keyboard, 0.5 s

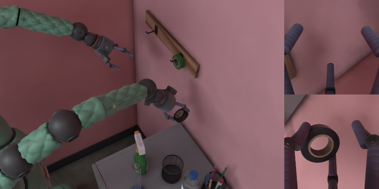R 151 1070 769, 58 80 15, -25 1 97, 72. L -84 965 986, 75 66 1, -50 59 -63, 95. Camera 2156, -1 78 63, 100 1 0

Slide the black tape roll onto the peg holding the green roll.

R> a19 r46 w18 k11 q14 l10 x40
